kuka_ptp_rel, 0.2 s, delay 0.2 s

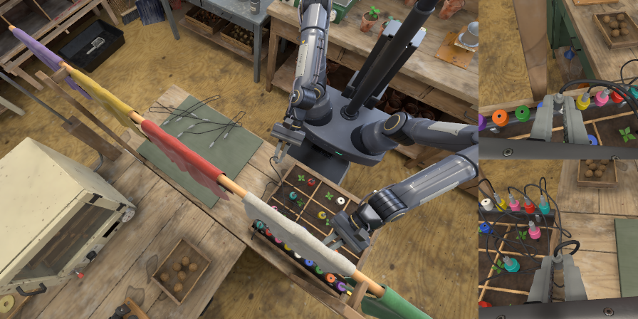R joints 67 -6 85 123 -54 19 -132, 471 -136 250, 76 13 -64, 17 -99 0, 11. L joints 13 28 32 90 127 -27 23, 646 144 248, 73 -23 -64, -30 -95 0, 11. Torso joints 510. Base. Camera 786 -37 1018, -28 -26 -92, -58 81 -5

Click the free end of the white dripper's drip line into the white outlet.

R: PTP_REL {A1 -0.36, A2 -0.59, A3 -0.10, A4 0.38, A5 0.09, A6 -0.29, A7 0.54}
R: GRIP(0.0)
L: PTP_REL {A1 -0.93, A2 2.33, A3 -1.81, A4 -0.53, A5 -1.89, A6 2.03, A7 1.16}
L: GRIP(0.0)
